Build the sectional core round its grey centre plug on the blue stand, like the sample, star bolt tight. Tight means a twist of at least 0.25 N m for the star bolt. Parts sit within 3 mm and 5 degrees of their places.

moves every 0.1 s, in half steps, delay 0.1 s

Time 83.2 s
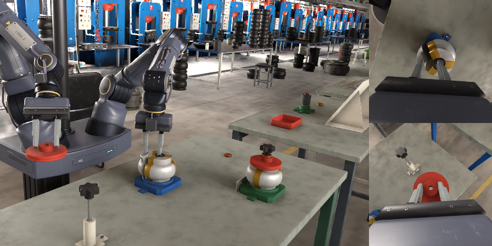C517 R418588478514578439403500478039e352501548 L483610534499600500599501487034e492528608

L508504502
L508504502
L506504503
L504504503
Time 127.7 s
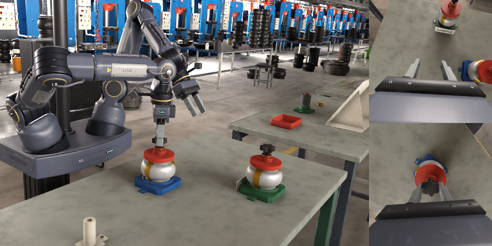C517 R488600533500600500508500600042e417537500 L522589586551580469448500414054e454503662

R498500500500614500500
R498500500500616500500e497478516
R498500500500614500500
R498500500500616500500
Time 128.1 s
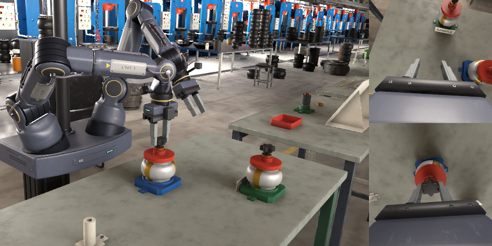C517 R488600533500600500573500569042e416533503 L522589586551580469449500414054e455503662

R498500500500616500500
R498500500500616500500e499480518
R498500500500616500500
R498500500500614500500
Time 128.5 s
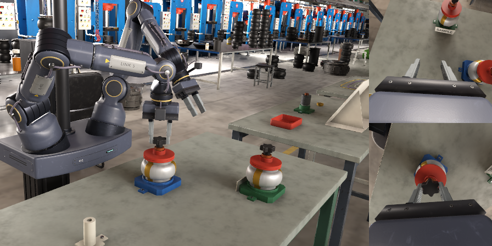C517 R488600533500600500598500481042e415527508 L522589586551580469449500414054e455503662

R498500500500614500500
R498500500500614502500
R496500499500614502500e500484520
R496500499500616500500
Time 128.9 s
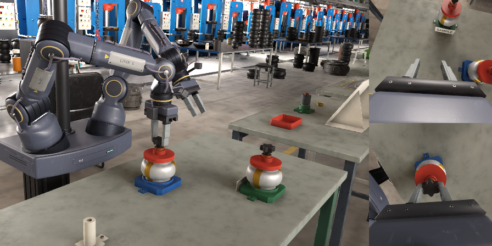C517 R488601533500600500552500415042e414522514 L522589586551580469449500414054e455503662

R496500499500616500500
R496500501500616500500
R496500501500614500500
R498500502500616500500
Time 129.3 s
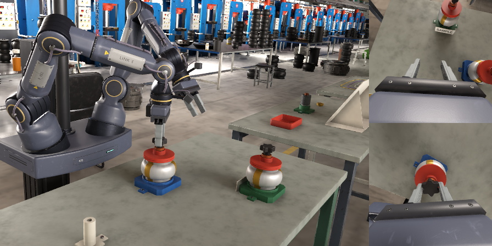C517 R488601533500600500471500404042e414518519 L522589586551580469449500414054e455503662

R498500502500614500500e504490521
R498500502500612500500
R498500502500614500500
R498500502500614500500
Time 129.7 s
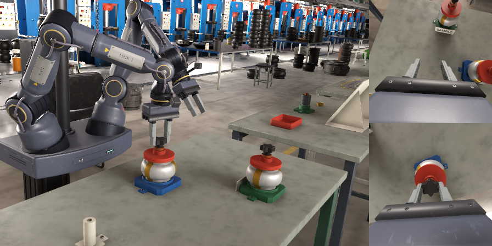C517 R488601532500600500409500458042e414515525 L522589586551580469448500414054e455503662

R498500502500614500500
R498500502500614500500
R498500502500614500500
R498500502500614500500e504494523
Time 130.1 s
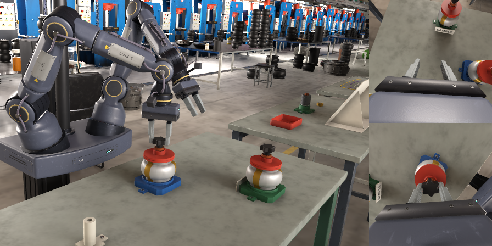C517 R488601532500600500408500540042e415513531 L522589586551580469449500414054e455503662

R498500502500610500500
R498500502500594500500
R498500502500580500500
R498500502500570500500
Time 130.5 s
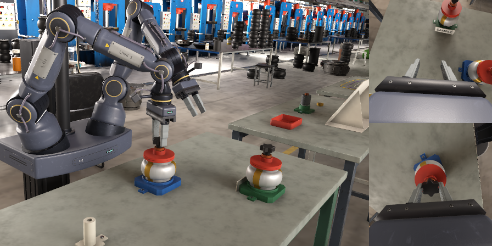C517 R488601533500600500453500588042e415512535 L522589586551580469449500414054e455503662

R498500502500564500500e508496532
R500500502500540500500
R500500502500516500500
hold
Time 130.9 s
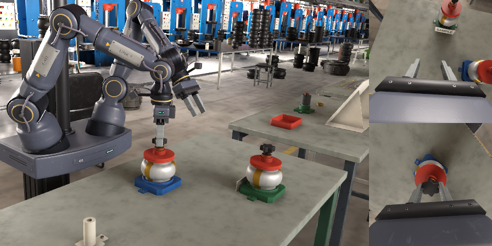C517 R488601533500600500494500600042e416511540 L521589586551580469448500414054e454503662

hold
R498498500500500500500
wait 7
R498498500500500500518
hold
hold
hold
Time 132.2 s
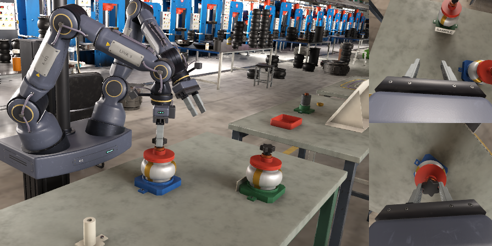C517 R488601533500600500494500600042e416511540 L522589586551580469449500414054e455503662

hold
hold
hold
R496484501500498502500e498498510
R494458499499494504500e495494517
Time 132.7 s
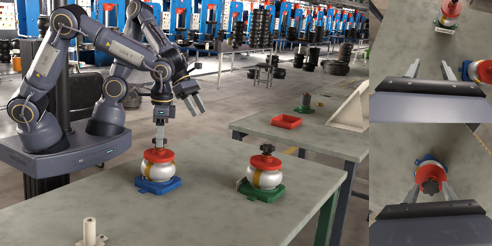C517 R488600532499600500494500600060e416511541 L522589586551580469448500414054e454503662

R483446491498476510500e496494511
R468450477496454522500e500500498
R456464467492442529500
R451470460490438529500
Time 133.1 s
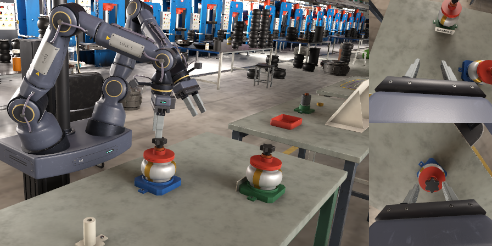C517 R484591529489599496471501596060e415510542 L522589586551580469449500414054e454503662

R451470458486438528500
R451472458483438525500
R452474456479436524500
R452476454475436522500
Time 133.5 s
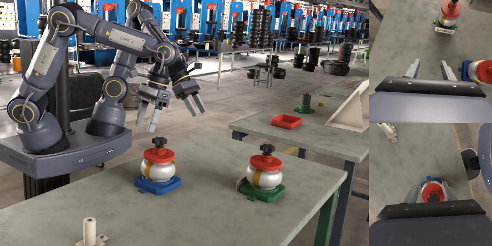C517 R474585520476594477432500573060e412508542 L522589586551580469448500414054e454503662

R454476452474438517500
R458478453475438515500
R461484458475446511500
R468494467480456506500
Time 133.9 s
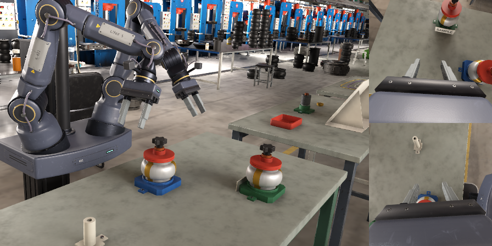C517 R466581511480586453408500540060e404504542 L522589586551580469448500414054e454503662

R480500480487474504500
hold
hold
hold
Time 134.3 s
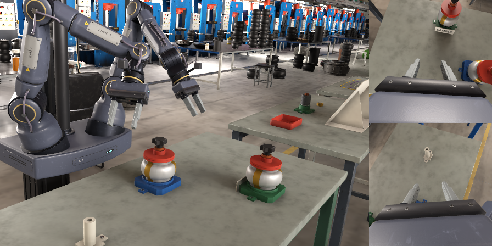C517 R462580507489580441402500519060e397502542 L522589586551580469449500414054e455503662

hold
hold
hold
hold
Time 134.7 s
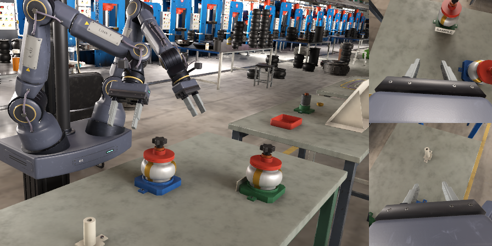C517 R462580507488580441402500519060e397502542 L522589586551580469448500414054e455503662

hold
hold
hold
hold
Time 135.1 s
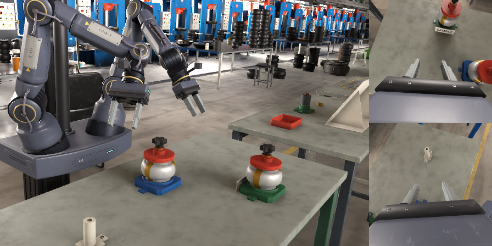C517 R462580507488580441402500519060e397502542 L522589586551580469448500414054e455503662

done
